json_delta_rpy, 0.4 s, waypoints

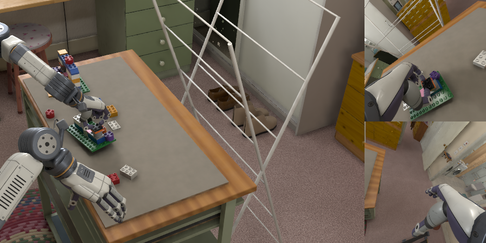R 615 -107 296, 0 0 -100, 100 0 0, 96, tips 15 -12 123, 21 106 124, 4 106 125, -13 107 122, -28 104 102. L 481 442 92, 0 0 -100, -73 -69 0, 13, tips 17 -28 108, 17 -66 110, 6 -45 63, -10 -43 56, -22 -42 51. Base. Camera 855 -947 1214, -5 79 -61, 100 9 4

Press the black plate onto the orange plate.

{"right": {"position": {"x": 0.4, "y": 0.2, "z": -0.7}}, "left": {"position": {"x": 0.4, "y": 0.8, "z": 10.7}, "rotation": {"roll": 0.1, "pitch": 0.1, "yaw": 0.0}, "grip": 0.00, "thumb": {"thumb_x": 0.3, "thumb_y": -5.0, "thumb_z": -3.0}, "index": {"index_x": 1.1, "index_y": 7.0, "index_z": -3.0}, "middle": {"middle_x": 0.0, "middle_y": 1.0, "middle_z": 3.0}, "ring": {"ring_x": 0.0, "ring_y": 0.8, "ring_z": 3.0}, "little": {"little_x": 1.0, "little_y": 1.0, "little_z": 2.0}}}
